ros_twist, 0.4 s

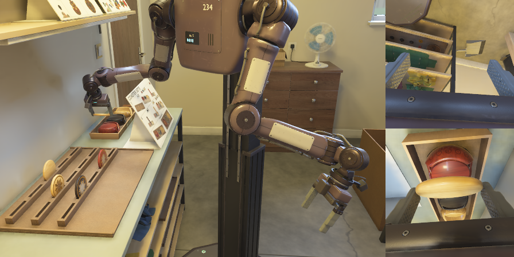R 87 -735 143, -37 -30 -88, 63 -78 0, 86. L 87 413 69, 35 -30 -89, 64 77 0, 110. Base. Camera 944 728 696, -67 -64 -37, -68 73 -2

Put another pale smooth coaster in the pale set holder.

right_twist: {linear: {x: -0.001, y: -0.003, z: -0.002}, angular: {x: 0.00, y: 0.00, z: 0.00}}
right_gripper: {position: 0.077}
left_twist: {linear: {x: -0.001, y: -0.003, z: 0.002}, angular: {x: 0.00, y: 0.00, z: 0.00}}
left_gripper: {position: 0.110}
cmd_vel: {linear: {x: -0.211, y: -0.167}, angular: {z: 0.012}}
